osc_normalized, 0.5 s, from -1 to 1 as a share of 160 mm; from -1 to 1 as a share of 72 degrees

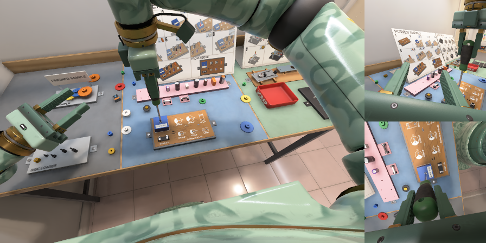R 440 0 205, -1 -3 -100, -100 4 1, 33. L 453 201 188, 62 -78 9, -76 -63 -15, 55. Base. Head -12 58. Camera 164 -14 464, 52 -11 -85, -21 -98 0

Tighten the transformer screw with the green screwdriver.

[0.009, 0.006, 0.041, -0.001, 0.000, 0.521, 1.00, 0.000, 0.000, 0.000, 0.000, 0.000, 0.000, -0.01, 0.000, 0.000, 0.000, 0.000, 0.000]
